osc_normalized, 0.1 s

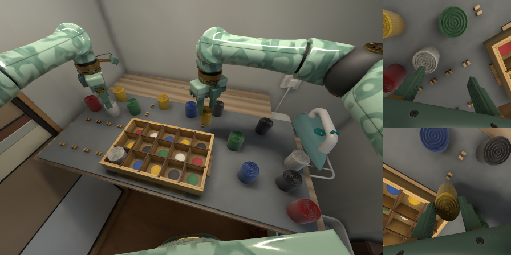R 514 -94 139, 0 0 -100, 42 -91 0, 39. L 616 291 130, 0 1 -100, -90 -43 0, 72. Base. Camera 133 -7 491, 64 -6 -76, -9 -100 0

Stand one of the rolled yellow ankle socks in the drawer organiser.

[-0.077, 0.107, 0.019, 0.000, 0.000, 0.000, 0.37, 0.000, 0.000, 0.000, 0.000, 0.000, 0.000, -0.32, 0.000, 0.000, 0.000]
